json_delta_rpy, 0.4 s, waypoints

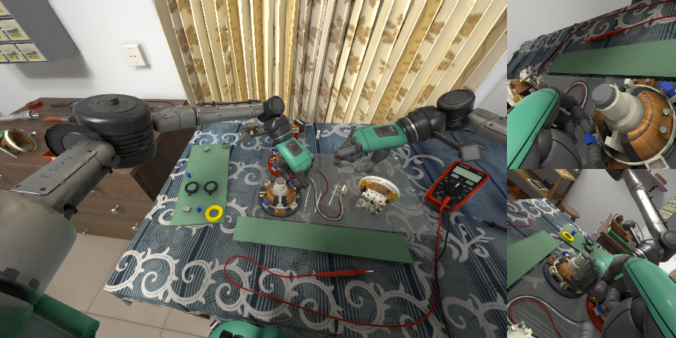R 543 -75 107, -9 33 -94, -26 90 34, 22, tips 17 21 106, 17 73 108, 6 44 74, -10 40 66, -22 39 59. L 529 49 25, -4 -5 -100, 54 84 -6, 6, tips 18 -32 106, 18 -60 108, 7 -45 62, -10 -42 56, -22 -42 51. Base. Head 18 36. Camera 172 27 473, 63 25 -73, 30 -95 -6

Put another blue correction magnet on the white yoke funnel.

{"right": {"position": {"x": 0.2, "y": 0.1, "z": -0.9}, "thumb": {"thumb_x": -0.9, "thumb_y": -0.8, "thumb_z": 0.2}, "index": {"index_x": -0.4, "index_y": 0.6, "index_z": 0.0}, "middle": {"middle_x": 0.0, "middle_y": -0.5, "middle_z": -0.1}, "ring": {"ring_x": 0.0, "ring_y": 0.0, "ring_z": -0.9}, "little": {"little_x": 0.8, "little_y": 0.1, "little_z": -1.5}}, "left": {"position": {"x": 0.1, "y": -0.1, "z": -0.1}, "rotation": {"roll": -0.1, "pitch": -0.5, "yaw": 0.2}, "grip": 0.13, "thumb": {"thumb_x": 0.0, "thumb_y": 4.8, "thumb_z": -0.4}, "index": {"index_x": -0.1, "index_y": -5.4, "index_z": -0.1}, "middle": {"middle_x": 0.0, "middle_y": 1.0, "middle_z": 8.5}, "ring": {"ring_x": 0.0, "ring_y": 1.0, "ring_z": 6.2}, "little": {"little_x": 0.8, "little_y": 3.8, "little_z": 5.8}}, "base": {"forward": 0.6, "left": 0.3, "turn_left": 0.0}}
